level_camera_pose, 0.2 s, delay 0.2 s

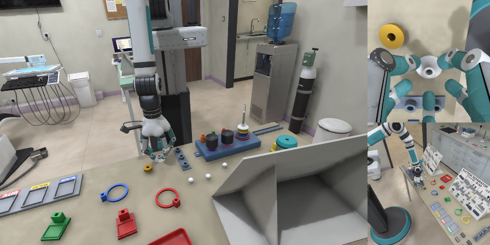R -120 423 561, 0 100 0, 58 0 81, 45, tips 0 -30 147, 30 -10 147, 18 25 147, -18 24 147, -29 -10 147. Base. Camera 1319, -3 48 88, 100 7 0
R470606390500600500558500581045t500500500i500500500m500500500r500500500l500500500 B500500500

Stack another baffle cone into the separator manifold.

R470610390500600500558500581017t500513500i486505500m491487500r507490500l514505500
